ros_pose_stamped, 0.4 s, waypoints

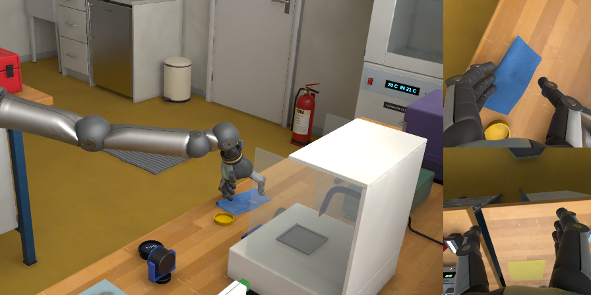R 545 -126 136, 0 0 -100, 0 100 0, 126, tips 0 -75 145, 23 74 147, 0 74 147, -23 74 147. L 632 770 42, 4 46 -88, 91 34 22, 75, tips 0 47 145, 23 -46 147, 0 -46 146, -23 -45 146. Camera 1415 -359 802, -56 72 -41, 77 64 6
right_pose: {position: {x: 0.5448, y: -0.1256, z: 0.1360}, orientation: {x: -0.001, y: -1.000, z: 0.001, w: 0.001}}
right_gripper: {position: 0.1261}
right_thumb: {thumb_x: 0.0000, thumb_y: -0.0753, thumb_z: 0.1451}
right_index: {index_x: 0.0230, index_y: 0.0736, index_z: 0.1467}
right_middle: {middle_x: 0.0000, middle_y: 0.0736, middle_z: 0.1467}
right_ring: {ring_x: -0.0230, ring_y: 0.0736, ring_z: 0.1467}
left_pose: {position: {x: 0.6320, y: 0.7696, z: 0.0425}, orientation: {x: -0.533, y: -0.811, z: -0.212, w: 0.114}}
left_gripper: {position: 0.0755}
left_thumb: {thumb_x: 0.0000, thumb_y: 0.0473, thumb_z: 0.1451}
left_index: {index_x: 0.0230, index_y: -0.0459, index_z: 0.1465}
left_middle: {middle_x: 0.0000, middle_y: -0.0459, middle_z: 0.1464}
left_ring: {ring_x: -0.0230, ring_y: -0.0455, ring_z: 0.1463}

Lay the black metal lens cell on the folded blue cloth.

right_pose: {position: {x: 0.5448, y: -0.1256, z: 0.1360}, orientation: {x: -0.001, y: -1.000, z: 0.000, w: 0.000}}
left_pose: {position: {x: 0.6387, y: 0.7660, z: 0.0549}, orientation: {x: -0.538, y: -0.808, z: -0.225, w: 0.091}}
left_gripper: {position: 0.0762}
left_thumb: {thumb_x: 0.0000, thumb_y: 0.0478, thumb_z: 0.1451}
left_index: {index_x: 0.0230, index_y: -0.0454, index_z: 0.1468}
left_middle: {middle_x: 0.0000, middle_y: -0.0461, middle_z: 0.1463}
left_ring: {ring_x: -0.0230, ring_y: -0.0457, ring_z: 0.1464}
